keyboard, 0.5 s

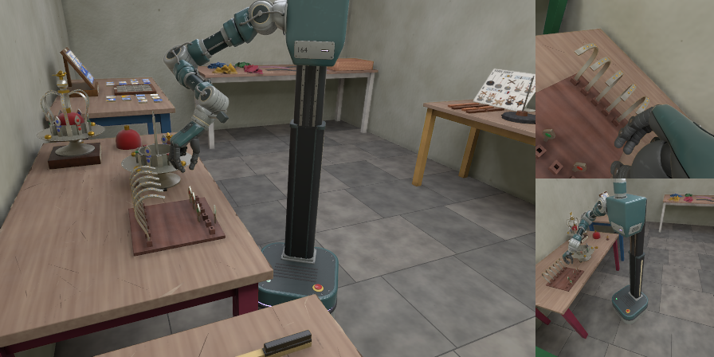R -244 422 1037, -2 100 0, -84 -1 -54, 15, tips 15 31 124, 24 62 125, 7 62 125, -10 40 66, -21 39 60. Base. Camera 1308, 1 40 92, 100 -3 0

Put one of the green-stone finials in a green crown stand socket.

> d38 f48 s71 e8 l1 x1
